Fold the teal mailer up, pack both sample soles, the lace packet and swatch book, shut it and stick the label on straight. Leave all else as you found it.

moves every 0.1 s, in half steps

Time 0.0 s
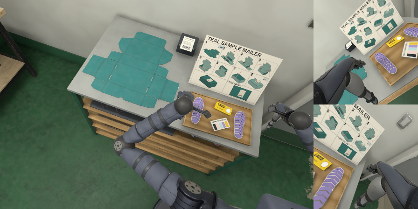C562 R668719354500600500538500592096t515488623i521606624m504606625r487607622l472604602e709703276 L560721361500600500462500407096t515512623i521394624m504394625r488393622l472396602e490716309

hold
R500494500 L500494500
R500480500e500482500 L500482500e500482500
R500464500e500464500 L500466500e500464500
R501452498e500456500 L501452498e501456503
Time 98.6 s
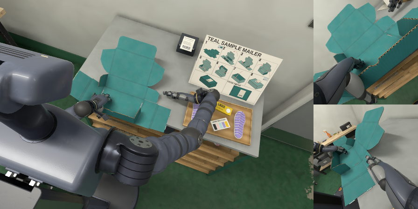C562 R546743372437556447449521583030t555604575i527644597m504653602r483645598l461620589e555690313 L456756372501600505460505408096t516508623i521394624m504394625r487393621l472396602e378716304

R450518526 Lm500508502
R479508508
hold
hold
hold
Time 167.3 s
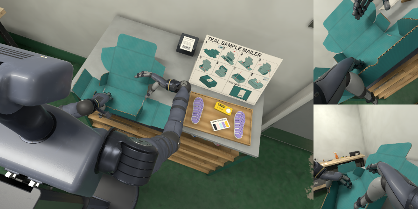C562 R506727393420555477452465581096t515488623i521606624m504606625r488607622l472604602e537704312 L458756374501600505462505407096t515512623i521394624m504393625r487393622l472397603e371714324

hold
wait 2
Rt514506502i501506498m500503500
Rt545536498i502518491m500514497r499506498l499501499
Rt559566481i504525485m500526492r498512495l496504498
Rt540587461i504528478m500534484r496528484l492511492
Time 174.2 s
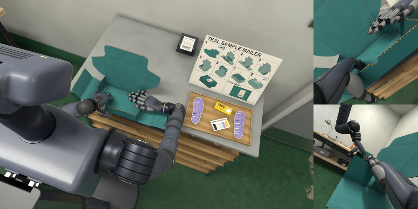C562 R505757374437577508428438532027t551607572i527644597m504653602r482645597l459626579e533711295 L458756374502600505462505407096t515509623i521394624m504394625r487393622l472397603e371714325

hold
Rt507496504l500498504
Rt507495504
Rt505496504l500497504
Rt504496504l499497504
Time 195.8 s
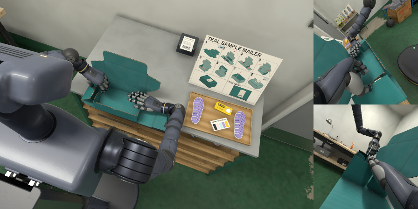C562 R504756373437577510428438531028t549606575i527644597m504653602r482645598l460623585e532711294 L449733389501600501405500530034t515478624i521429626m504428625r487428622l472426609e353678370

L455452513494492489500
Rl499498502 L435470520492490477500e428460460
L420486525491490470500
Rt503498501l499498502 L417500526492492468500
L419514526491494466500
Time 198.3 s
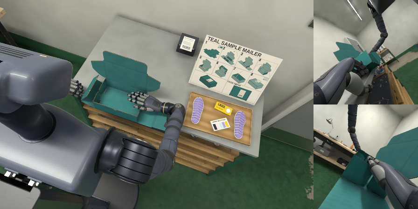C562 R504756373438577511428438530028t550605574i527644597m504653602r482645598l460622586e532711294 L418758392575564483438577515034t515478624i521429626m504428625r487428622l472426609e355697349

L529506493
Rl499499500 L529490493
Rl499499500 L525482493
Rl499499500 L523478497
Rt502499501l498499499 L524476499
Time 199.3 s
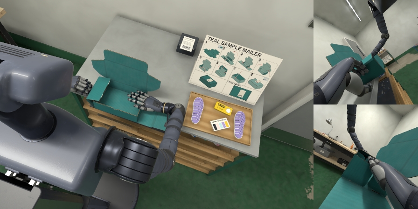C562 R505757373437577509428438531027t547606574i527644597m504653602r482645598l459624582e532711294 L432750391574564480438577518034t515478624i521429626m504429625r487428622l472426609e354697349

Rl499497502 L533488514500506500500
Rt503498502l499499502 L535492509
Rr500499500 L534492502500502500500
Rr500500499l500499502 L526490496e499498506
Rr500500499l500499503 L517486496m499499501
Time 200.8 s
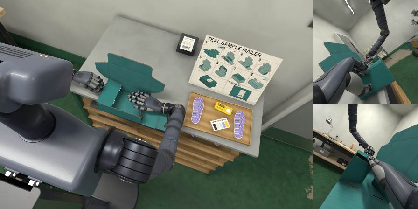C562 R505757373437577510428438531028t550605575i527644597m504653602r482645597l460622586e532711294 L447740390562576481428565523031t515478624i521432625m504431625r487428622l472426609e352693353

Rt501499500 L521496496507500520500i500492501m500493502
Lm499494501
L504502502
Rt501500500l500497504 Lm499496501
Rt502499500
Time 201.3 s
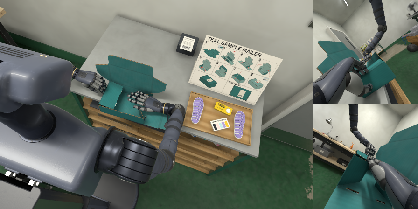C562 R504757373437577510428438531029t550605575i527644597m504653602r482645597l460624584e532711294 L449739389555582483422558525036t515478624i521427625m504426626r487428622l472426609e351691355

Rt501500500 L504504500499500497500m500498501
Rl500496505 L504510502492500477500
Rt501500500l500495505 L504516502484500456500m500499501e540544478
L504518502484500452500i500502500
L506514501486500457500i500504500
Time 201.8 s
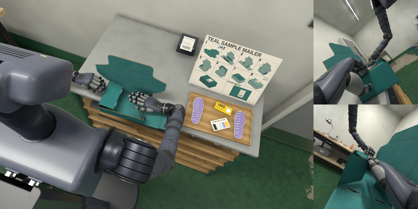C562 R504757373437577510428438531028t551605574i527644597m504653602r482645597l460621587e532711294 L450740389574563477440578519037t515478624i521425626m504428626r487428622l472426609e358698351

Rl500498502 L507510499489498469500
L504506500495498481500m500501499
Rt500500501 L501498498498498490500m500502499e513514486
L502490496499496497500i500501500m500502499
Rl499499502 L510490491502496512500
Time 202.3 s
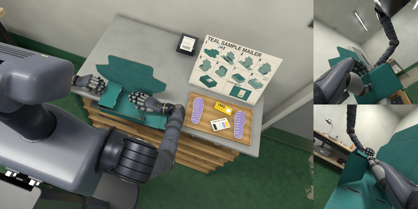C562 R504757373437577510428438531028t551605574i527644597m504653602r482645597l461622586e532712294 L451740388584548476454588514035t515478624i521428626m504427626r487428622l472426609e364704348

L520490489505496524500
Rt500499500l499498502 L524492489509498530500
Rt501499500l499496504 L523494492510500533500
Rl499494506 L518494494510500533500
Rt503499500l499494506 L515496496507498534500
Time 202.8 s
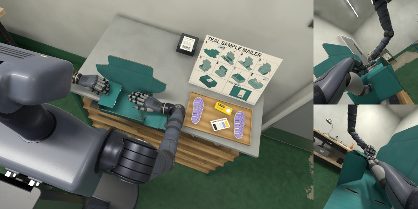C562 R504756373437577511428437530029t551605574i527644597m504653602r482645597l461623586e532711294 L456738385568571482432570519036t514479625i521429626m504428625r487428622l472426609e356698349

Rt503499500l499498501 L515496496507498534500
Rt503500500 L512496497510500533500t501498500
Rt503500500l499500499 L512498497510502533500t502496500
Rl499499499 L513500499508500532500
Rl499499500 L512502498507500534500t502495499
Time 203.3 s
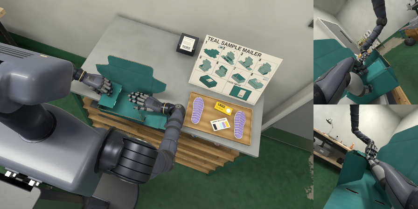C562 R504757373437577511428437530029t556604574i527644597m504653602r482645597l461623586e532712294 L458738384542590489413543524038t514481625i521429626m504428625r487428622l472426609e353689358

Rl499498500 L510504498507500534500t502494499
Rt502499501l499498500 L509506499509500534500t502494499m500501500e517472542
Rl498498499 L509512499509500534500t501494499e524478541
Rl498499498 L506522501508500532500
Rt502499501l499498499 L506530501506500531500m500500501
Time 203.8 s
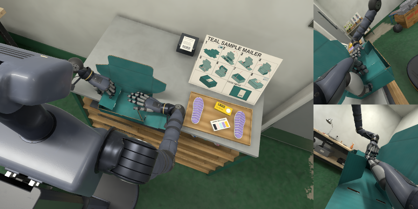C562 R504758373437577510428438531030t556604574i527644597m504653602r482645597l459622584e532712294 L459740384513599498404513526034t516478624i521429626m504429624r487428622l472426609e358683369

Rt501499500l500499499 L502538501505498524500
L497548503502498516500m500499503
L492560503499500513500i500502499m500496503r500504500l500505500
Rt499500501l500500501 L490570504t500490498i500505499
Rt499500501 L488580503t500488499m499495505
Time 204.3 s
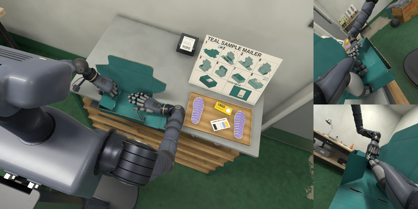C562 R504758372437577509428438532030t556604574i527644597m504653602r482645597l459622583e532711294 L461742384505600501404505526038t516484624i521428624m505434619r487431622l472430609e362684371

Rt499500501l501500502 L485588504
R502506510t503499501l501500502 L502504510497500501500r500501500
R502506510t502499500 L501502509499500502500t500484498
R501504507498500499500
Rt502499500l500499502 Lr500501500
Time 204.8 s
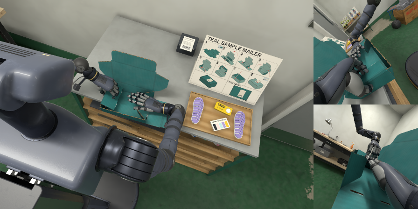C562 R504759373437577508428438532030t557603575i527644597m504653602r482645597l460623584e532712294 L463741385508600500404508526037t516481625i521429625m504427625r487433622l472431609e362684370

Rt499500500l500499502
Rt499500500
Rl499499502 L499508502
Rt501500500l499499501 L497506501
Rt503499500l499499501 L497504501
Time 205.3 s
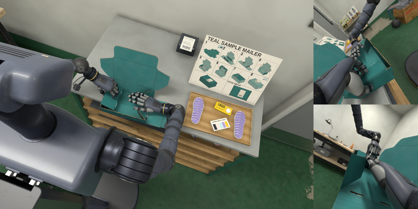C562 R504758373437577509428438532030t556603574i527644597m504653602r482645597l460623585e532712294 L462741385507600500404507526037t516480624i521428625m504427625r487433622l472431609e362684371

Rt500501500l499500500
R500504500l500499501
Rt498501500l500499501
Rt499500500l500498502
R500496500
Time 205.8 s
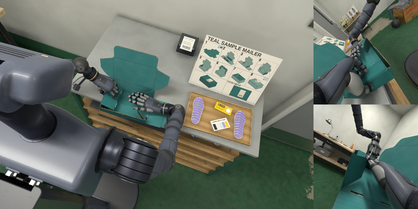C562 R504758373437577509428438532030t556604574i527644597m504653602r482645597l460623585e532712294 L462741385507600500404507526037t516480624i521428625m504427625r487433622l472431609e362684371

R500486500
R500472500
R500462500t499501500
R502452501t500501500l500501499
R502444501501502498500
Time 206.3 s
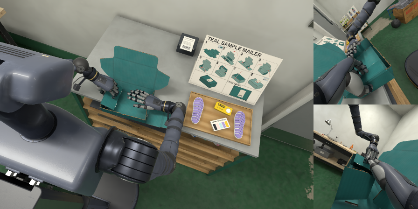C562 R504750373437578508428438532029t556604574i527644597m504653602r482645597l460622586e534712291 L462741385507600500404507526037t516480624i521428625m504427625r487433622l472431609e362684371

R506430502501510487500t501499500
R510410507501520472500t495501500
R511404505500526463500t498501500
R509416504499532462500t493503500
R500442504496538468500t500501500 L500506500
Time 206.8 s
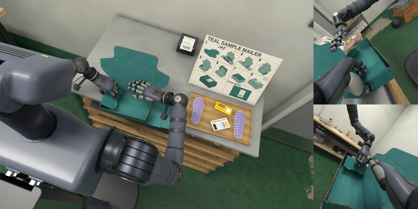C562 R508728374463591518422458547029t554605574i527644597m504653602r482645597l460623585e540710281 L462741385507600500404507526037t516480624i521428625m504427625r487433622l472431609e362684371

R486470503492540477500t500500501 L498510499
R469488502491544485500e464514478 L497514501
R452496501489550489500t501500500e436526481 L497518501
R435498500489556491500 L496522500
R421498501488562493500e410528492 L496524500
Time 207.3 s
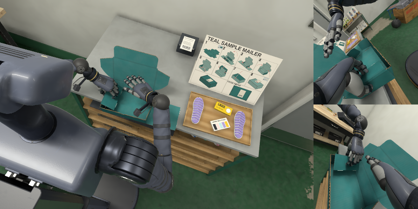C562 R498723374486597521446475581030t556604574i527644597m504653602r482645597l460623585e528714275 L462741385508600501404508526037t516480624i521429625m504427625r487433622l472431609e362684370

R415498501490564493500t497501500e414520498 L496526500
R409500500493566497500e415516505
R411500499494564499500e416512514
R443498502497542501500t502499500e446506514
R481500503
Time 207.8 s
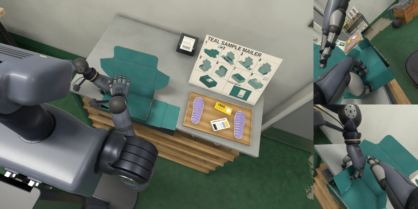C562 R477722373498598518495482598029t553605574i527644597m504653602r482645597l460623585e507718277 L462742385509600501404508526037t515480624i521429625m504427625r487433621l472431609e362684370

L496526500
hold
R503502503
hold
R500500504
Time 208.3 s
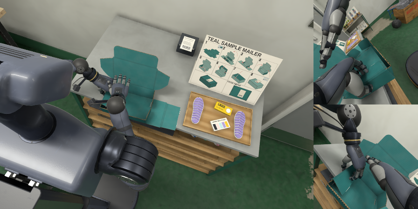C562 R477723373499598518497482598030t555604574i527644597m504653602r482645597l460623585e507718277 L462742385509600501404508526037t515480624i521429625m504427625r487433621l472431609e362684370

hold
hold
hold
Rt506495498i500501498
Rt508494497
Rt516491497
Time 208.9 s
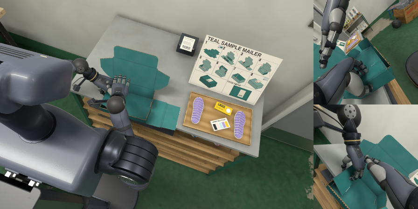C562 R476722373499598518497482598033t561599572i526642599m504653602r482645597l460623585e507718277 L463742385509600501404508526037t515480624i521429625m504427625r487433621l472431609e362684370

Rt524486496
Rt526483495
Rt523482494
Rt521480493
Rt519478492
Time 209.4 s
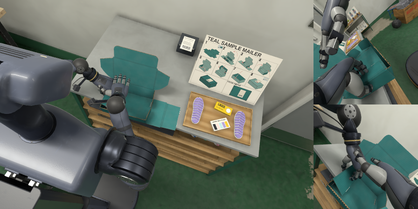C562 R476722373499598518497482598059t598573564i526642599m504653602r482645597l460623585e507718277 L463742385509600501404508526037t515480624i521429625m504427625r487433621l472431609e362684370

Rt517477491
Rt513478491
Rt510479492
Rt507482493
Rt505487492
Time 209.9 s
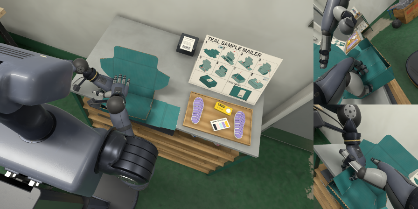C562 R476722373499598518497482598092t617541551i526642599m504653602r482645597l460623585e507718277 L463742385509600501404508526037t515480624i521429625m504427625r487433621l472431609e362684370

Rt499503497
Rt495512502
Rt494513505
Rt496508504
hold
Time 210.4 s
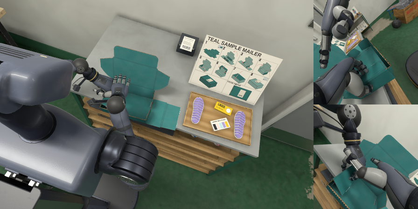C562 R477722373499598518497482598081t612552552i526642599m504653602r482645597l460623585e507718277 L463742385509600501404508526037t515480624i521429625m504427625r487433621l472431609e362684370

hold
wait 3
Rt486521512i500502497
Rt467539518
Rt448547516
Rt461531508i501502497
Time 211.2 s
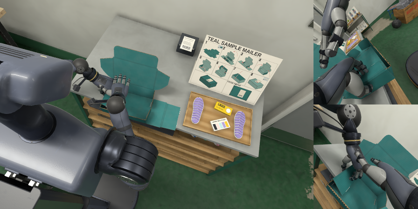C562 R476722373499598518497482598052t592581568i526642599m504653602r482645597l460623585e507718277 L463742385509600501404508526037t515480624i521429625m504427625r487433621l472431609e362684370

Rt476515502
Rt489505502
hold
Rt496500502
Rt500499501
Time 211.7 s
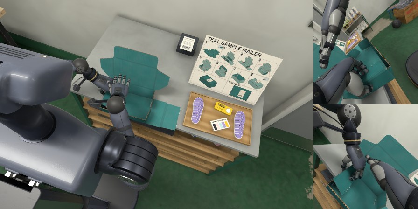C562 R476722373499598518497482598028t556604574i527641600m504653602r482645597l460623585e507718277 L463742385509600501404508526037t515480624i521429625m504427625r487433621l472431609e362684370

R519504506501484498500t500500501 L496524500
R552506511503456499500 L496520500
R576506515506436501500 L496516500
R583508514507432503500t500500499 L496512500
R579510510508434506500t499500500 L496508500
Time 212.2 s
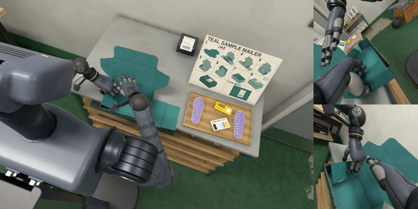C562 R490724376492598520458479588028t556604574i527641600m504653602r482645597l460623585e535712279 L462742385508600501404508526037t515480624i521428625m504427625r487433622l472431609e361684370

R574514505511438509500 L496508500
R571516502512444512500e594436494
R566520498511452515500e556456496
R560526493509458519500
R550538489502464527500
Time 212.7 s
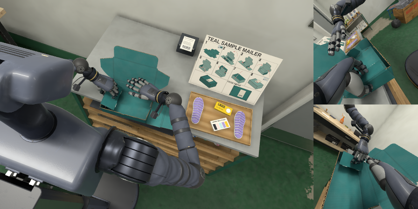C562 R507729375470593520424464554029t555604575i527641600m504653602r482645597l460623585e558698278 L462741385508600501404507526037t515480624i521428625m504427625r487433622l472431609e362684370

R543550486491468535500
R534558486482472542500
R523562486474476545500
R516558487475480539500
R506544492484490522500
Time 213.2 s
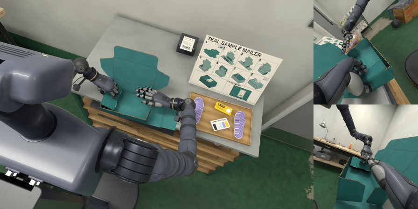C562 R515743370435576495430443543029t555604575i527641600m504653602r482645597l460623585e552701291 L462741385507600501404507526037t515480624i521428625m504427625r487433622l472431609e362684370

R501530494
R499526493
R498526495
R497526497
R498524495500498500500
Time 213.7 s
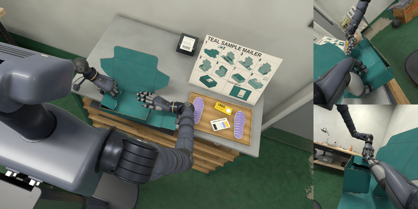C562 R514750369433574493431442544029t555604575i527641600m504653602r482645597l460623585e549703294 L462741385507600501404507526037t515480624i521428625m504427625r487433622l472431609e362684370

R498518488500496500500
R499518482500494500500
R498520480499494502500
R498520484502496501500
R501518494507498499500l499498501
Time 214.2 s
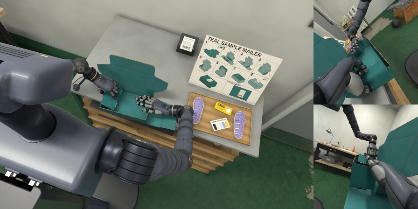C562 R514754365433574493430441539029t555604575i527641600m504653602r482645597l461624584e548703293 L462741385507600501404507526037t515479624i521428625m504427625r487433622l472431609e362684370

R500518500508498497500l499498502
R499518502507498499500
R501518503507500499500t499501500l500498502
R502520505505500498500
R502520505505500498500t499500502l500498503
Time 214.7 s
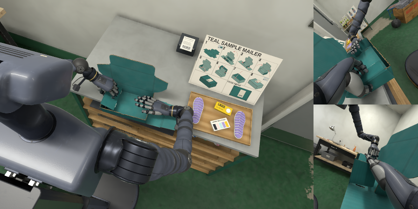C562 R514756366435576500428439532027t557605572i527641600m504653602r482645597l460622585e547704293 L462741385508600501404507526037t515479624i521428625m504426625r487433622l472431609e362684370

R501520507505500498500
R501520507503500497500t497499504
R502522510501500498500t496499504l499499501
R502522510500500500500t498498504
R502522510500502500500t497499505
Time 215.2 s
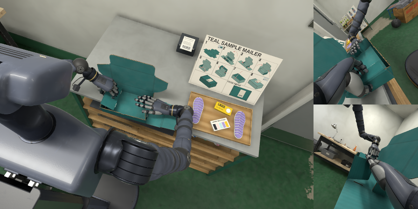C562 R515757368436577505427437527027t556605572i527641600m504653602r482645597l461623585e547704295 L462741385507600501404507526037t515479624i521428625m504426625r487433622l472431609e362684370

R502522510498502499500l499499501
R501522507496500498500
Rt495499505
R499518502t496498506l498499502
hold
